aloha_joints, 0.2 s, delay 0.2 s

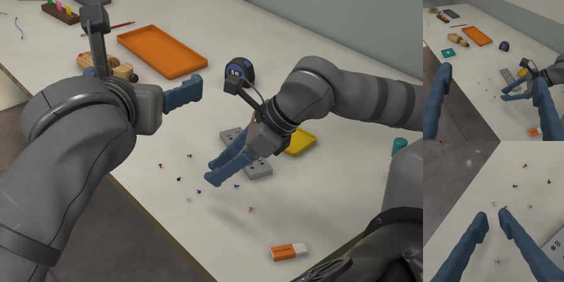R joints 43 31 -54 110 -162 83 -5, 573 -35 76, 47 43 -77, 67 -74 0, 17. L joints 39 54 -22 142 78 -74 -135, 497 130 357, 70 -61 -36, -67 -74 -5, 124. Camera -71 410 726, 67 -45 -59, -58 -81 -3
[0.672, 0.941, -0.387, 2.483, 1.365, -1.290, -2.361, 1.00, 0.744, 0.545, -0.947, 1.921, -2.823, 1.443, -0.094, 0.14]

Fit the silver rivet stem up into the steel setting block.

[0.672, 0.941, -0.388, 2.484, 1.365, -1.290, -2.360, 1.00, 0.934, 0.424, -1.126, 1.642, -2.681, 1.402, -0.138, 0.14]
